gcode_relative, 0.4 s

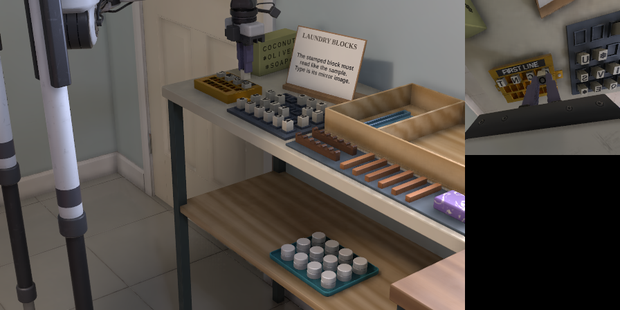R 722 5 76, 1 -1 -100, -8 -100 1, 15. Base. Camera -502 -1459 690, 57 71 -41, 77 -63 -2

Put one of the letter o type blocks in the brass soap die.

G91 G1 X-2.8 Y7.3 Z-2.2 A0.0 B0.0 C0.0 S0.0
